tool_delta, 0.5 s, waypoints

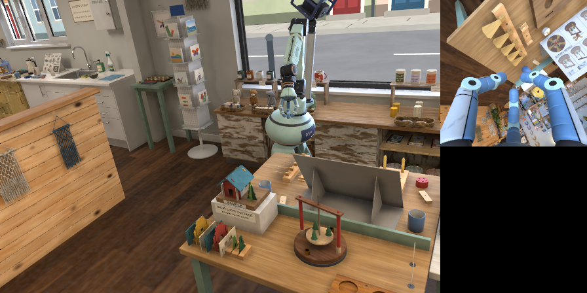R 269 725 1849, -16 82 -55, -9 -57 -82, 28, tips 0 -22 146, 19 11 147, -19 11 146. Base. Camera 987, -6 42 91, 99 14 0

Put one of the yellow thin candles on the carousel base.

R499500500500500500501t500500501i500500500m500500500 B578533418
